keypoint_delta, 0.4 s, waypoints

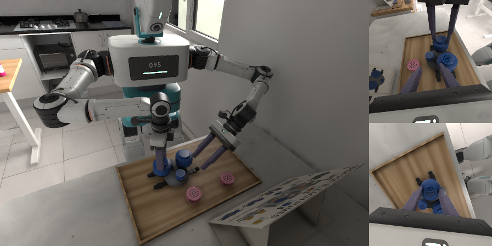R -59 572 505, 0 100 0, 9 0 100, 55. L 90 574 515, -64 70 -32, -45 0 89, 60. Base. Camera 673, 3 60 80, 100 -5 0

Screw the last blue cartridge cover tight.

R500500500502500520498500480 L500500500 B500500500
